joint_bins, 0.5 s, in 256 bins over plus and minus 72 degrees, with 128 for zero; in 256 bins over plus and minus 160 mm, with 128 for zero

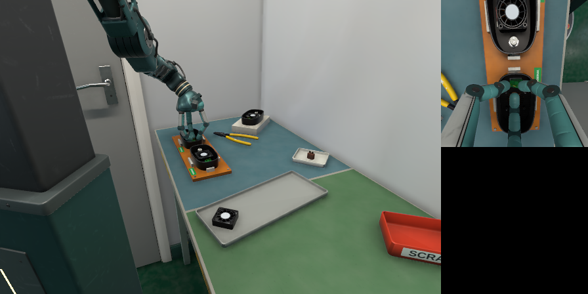R joints -8 29 41 -43 -88 -79, 468 -32 846, -18 -9 -98, -5 100 -8, 16, tips 0 -18 151, 15 8 151, -12 7 150. Torso joints 834. Base. Camera -333 -347 1210, 87 23 -43, 24 -97 -4

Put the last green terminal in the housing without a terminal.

129 130 124 129 129 128 41 128 128 129 127 129 128 128 128 128 128 128 128 128
